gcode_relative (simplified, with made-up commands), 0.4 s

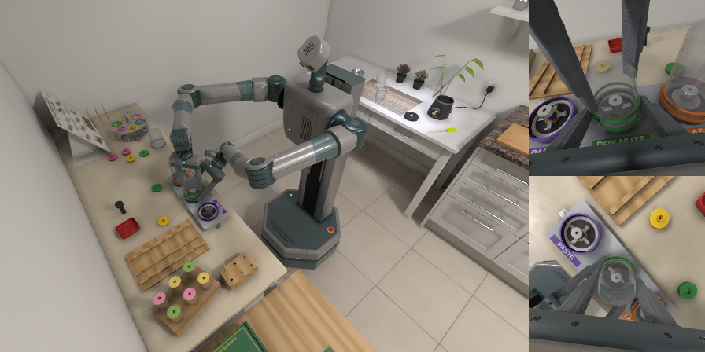R 658 -153 100, 6 6 -100, 65 -76 0, 73. L 655 -153 41, 82 0 -57, -1 -100 0, 92. Base. Camera 938 711 1048, -44 -53 -72, -77 64 0

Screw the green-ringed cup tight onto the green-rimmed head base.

T1 G91 G1 X0.2 Y-0.5 Z-7.2 A0.0 B0.0 C0.0 S62.7
T2 G91 G1 X0.0 Y0.0 Z0.0 A0.0 B0.0 C0.0 S82.5
